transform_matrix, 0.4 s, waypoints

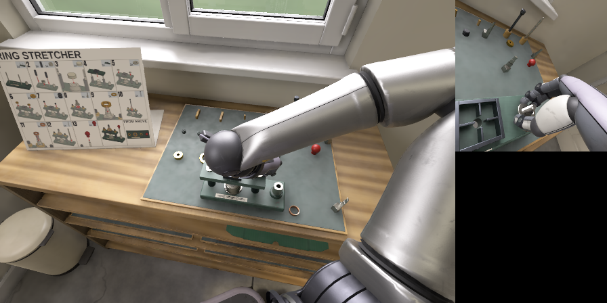R 356 -193 919, 8 -2 -100, 17 -98 4, 15, tips 14 24 104, 21 53 106, 5 52 105, -8 36 48. Base. Head -20 51. Camera 121 -27 1349, 59 -21 -78, -34 -94 0
matrix: 0.982 0.171 0.081 0.356 0.173 -0.985 -0.024 -0.193 0.076 0.038 -0.996 0.919; gripper: 0.015; thumb: 0.014 0.024 0.104; index: 0.021 0.053 0.106; middle: 0.005 0.052 0.105; ring: -0.008 0.036 0.048
base: 0.000 0.000 0.000
head: -0.351 0.895

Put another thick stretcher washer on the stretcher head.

matrix: 0.975 0.206 0.082 0.356 0.208 -0.978 -0.018 -0.193 0.077 0.035 -0.996 0.919; gripper: 0.027; thumb: 0.014 0.017 0.104; index: 0.020 0.060 0.106; middle: 0.005 0.060 0.105; ring: -0.008 0.035 0.049
